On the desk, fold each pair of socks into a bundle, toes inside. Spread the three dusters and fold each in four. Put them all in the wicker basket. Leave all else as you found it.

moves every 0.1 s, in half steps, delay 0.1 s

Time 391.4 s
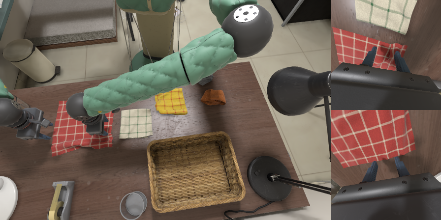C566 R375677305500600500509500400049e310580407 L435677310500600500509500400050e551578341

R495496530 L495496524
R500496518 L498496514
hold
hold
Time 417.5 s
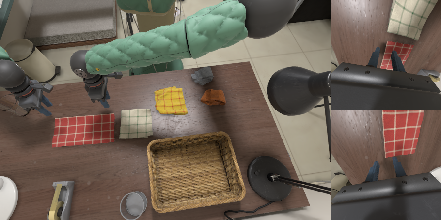C566 R376666324501599486526486404038e298574425 L438665332501599486509486401033e556565343

hold
hold
R504498500
L504500502
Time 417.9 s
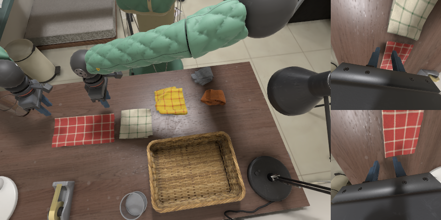C566 R377666324501599486526486404038e298574425 L438665332501599486509486401033e556565343

R504496502
hold
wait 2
R500496502
R495496506 B500500502
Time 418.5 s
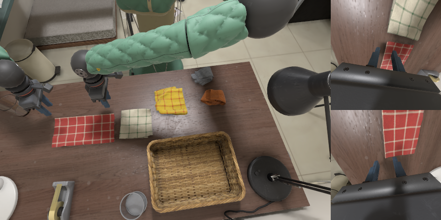C566 R377666324501599486526486404038e298574425 L439665332501599486509486401033e556565343

R491496509500502500500 B500500504
R487498511500504500500 B500500507
R480498514500504500500e497498506 B500500509
R476496517500504500500e492498513 B500500511
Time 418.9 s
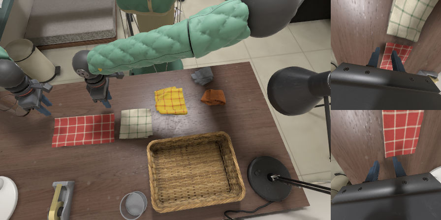C566 R377666324502599486526486404038e298574425 L441665332501599486510486402033e559565345

R469494521500506502500e490506517 B500500512
R465498524500506502500e485512523 Le492506497 B500500514
R461498526500506500500e483512528 B500500517
R459496528500508500500e482508530 B500500519
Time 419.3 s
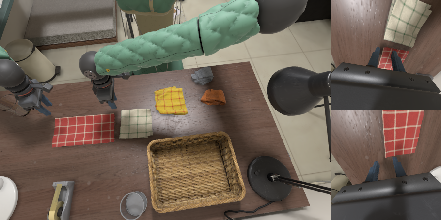C566 R376666324501599486526486404038e297575424 L448665330502599486514486402033e565564348

R454498529500508500500e482510532 B500500520
R452496531500508500500e480508538 B500500520
R448496532500508500500 B500500521
R446496534500510500500 B500500523
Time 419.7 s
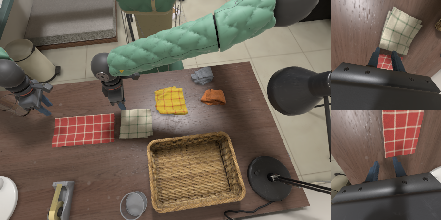C566 R376666324501599486526486404038e295576424 L458665329503599486520486403033e575565354

R446496536500510500500 B500500524
R444496536500510502500 B500500524
R442496536500510502500 B500500524
R444498536502508500500 B500500524
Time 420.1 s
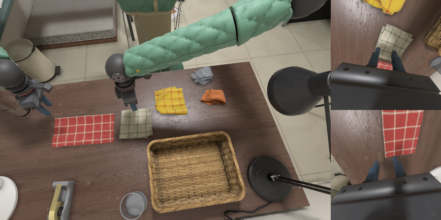C566 R376666324501599486525486404038e294579424 L470665328504599486527486405033e585565361

R443498538502508500500e479508546 B500500525
R444496536500510500500e478506548 B500500524
R446496534500510500500 B500500523
R446498534500510500500 B500500523
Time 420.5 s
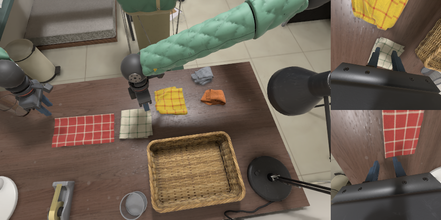C566 R376666324501599486526486404038e294581424 L483665328505599487533486407033e595565370

R452496531500508500500 B500500521
R454496531500508500500 B500500520
R456496529500508502500 B500500519
R459496528500506502500 B500500518
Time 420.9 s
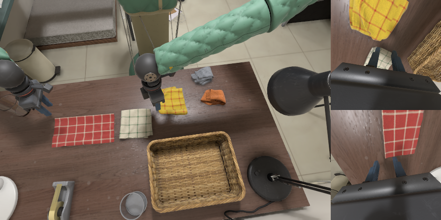C566 R377666324502599486526486404038e294584424 L493665329505599487539486409033e603565377

R465496524500506500500 B500500515
R467498520500506500500 B500500514
R472498517500504500500 B500500512
R478496516500504500500 B500500510
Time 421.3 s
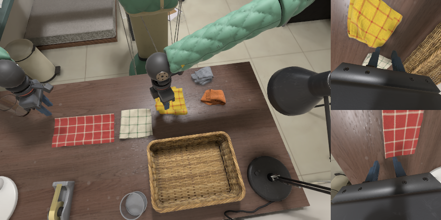C566 R377666324501599486526486404038e294587425 L501665330506599487543486411033e608565383

R483496512 B500500508
R489496509500502500500 B500500506
R495496506
R498496504
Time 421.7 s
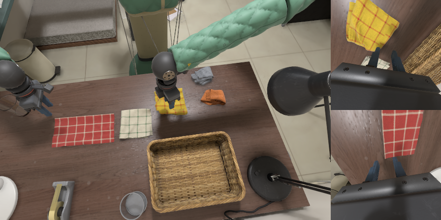C566 R377666324502599486526486404038e294588425 L505665330506599487545486412033e610565385

hold
hold
hold
R508496499500492502503 L517494510500500500503
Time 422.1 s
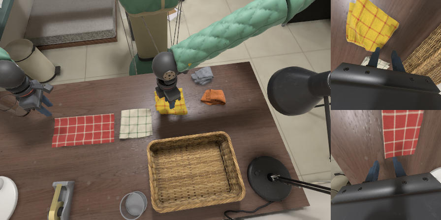C566 R377666324502599486526486404038e294588425 L505665330506599487545486412033e610565385

R517496494502484502504 L536490520502498502506
R525496489502476502500 L555486528
R530496487502472502500 L565482531502498502500e548498536
R532498485502468504500 L572482536504498500503e554492542
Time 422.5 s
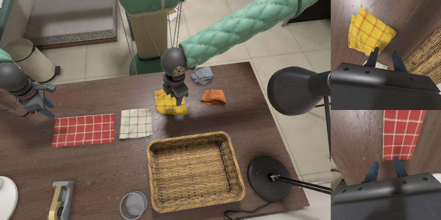C566 R381666321502599488541488410042e296586420 L515663335505599488546487412039e620564392

R532500485504464504503 L578480541504498500506e563496551
R532500485504464504500 L578482541504498502500e562496555
R532498485504464504500 L580480543504498502503
R530498487502464504500 L580480543504496502500
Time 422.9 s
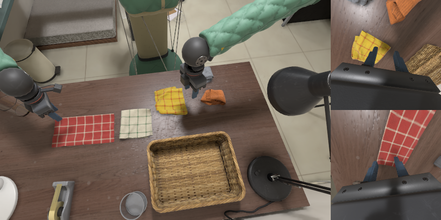C566 R388667318501600491564492423045e300584411 L531659344504600491548490413048e634561405

R530500487502464504503 L580482543504496502503
R528500487504464504500 L580482543e555498567
R527498489504466504500 L578482543504498500500
R525500491502468502500e527488457 L578482543504496500500
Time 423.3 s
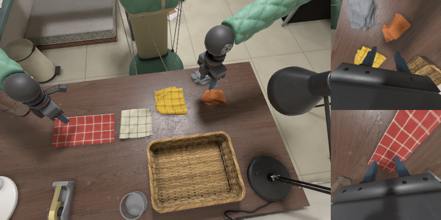C566 R394667315500600493582496443048e304583403 L548656352503600493550493414051e648561421

R525502491502470500500 L580482543504496500503
R525500491502472500500 L580482543502496502500
R523504493502472502503 L579484545502496502500e543508579
R523504493502472502500 L577484545504498500500
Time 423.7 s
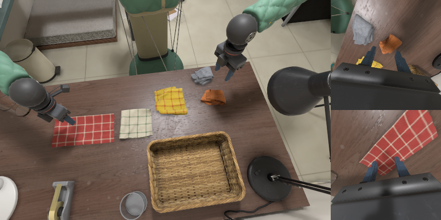C566 R399668312501600495592497462048e307581398 L565653361501600495552495415054e659563440

R523504493502472500500 L578484543504498500503
R521506490502472500500 L579484545504496500500
R521506492502472502500 L579484545502496500500e533516584
R521506494504472502500 L579484545502496500500e529518584
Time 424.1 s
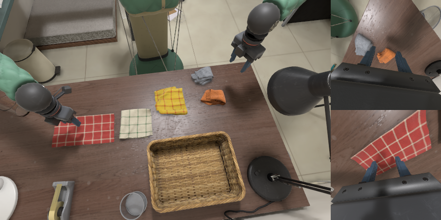C566 R404670310501600497598499482051e311581392 L581650370501600497554497416057e667566460

R521508496504472502500 L577484545502496500503e525520583
R519508496502472500503 L573486545504496502500e521520581
R515506496502476500500 L566486540
R510504497502480500500 L555488532502498500500
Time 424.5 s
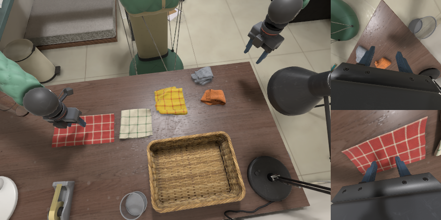C566 R407672309500600500600500502054e314581388 L597647379500600499556500417060e672571479

R508504499500484500500 L541492525
R504502500e516494482 L521494514
R500500500500498500500e512494487
L500498502e498496486
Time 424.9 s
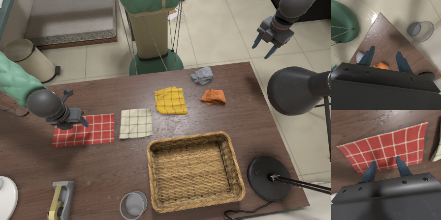C566 R409673309500600500600500509054e316580386 L603646382500600500557500418060e674573486

Le498492486
hold
hold
hold
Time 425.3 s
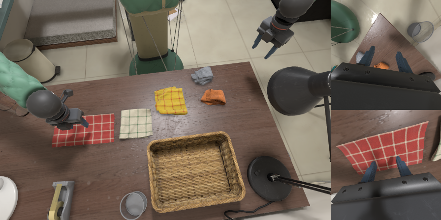C566 R409673309500600500600500509054e316579386 L603646383500600500557500418060e674573486

hold
L498496500
R498496502
L498496502
hold
